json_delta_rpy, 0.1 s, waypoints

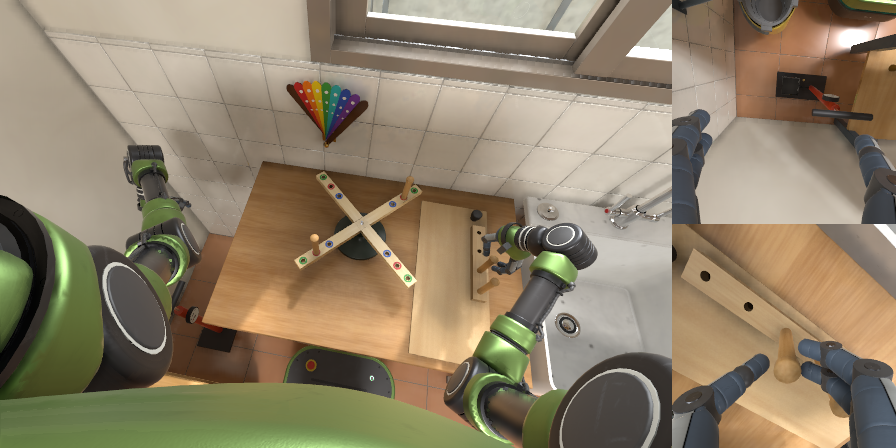R 480 -355 118, 0 0 -100, -75 -66 0, 26, tips 0 -22 145, 12 21 147, -12 22 146. L 442 593 63, 0 0 -100, -100 0 0, 126, tips 0 75 145, 12 -74 147, -12 -74 147. Camera 97 13 908, 46 9 -88, 19 -98 0

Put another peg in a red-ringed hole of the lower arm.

{"right": {"position": {"x": -0.3, "y": -0.7, "z": -10.1}, "rotation": {"roll": 0.0, "pitch": -0.1, "yaw": 0.0}, "grip": 0.17, "thumb": {"thumb_x": 0.0, "thumb_y": 3.5, "thumb_z": 0.0}, "index": {"index_x": 0.0, "index_y": -3.5, "index_z": 0.0}, "middle": {"middle_x": 0.0, "middle_y": -3.6, "middle_z": 0.0}}, "left": {"position": {"x": 0.6, "y": -0.2, "z": -0.2}, "rotation": {"roll": 0.0, "pitch": 0.0, "yaw": 0.1}}}
